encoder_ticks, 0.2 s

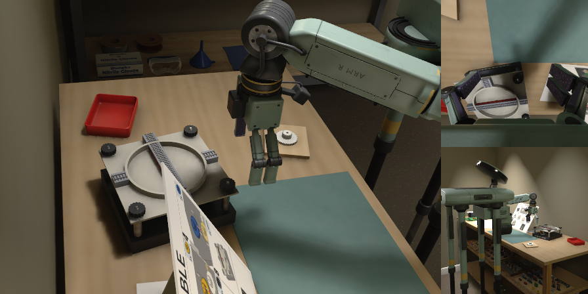R joints -81 109 71 108 66 101 147, 624 164 141, 0 0 -100, 0 100 0, 120. Torso joints 579. Base. Camera 883 787 703, -24 -74 -63, -97 25 7
1126,3290,2859,3280,2794,3193,3723,120,579,0,0,2048

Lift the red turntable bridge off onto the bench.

1140,3310,2861,3256,2780,3193,3660,80,579,0,0,2048
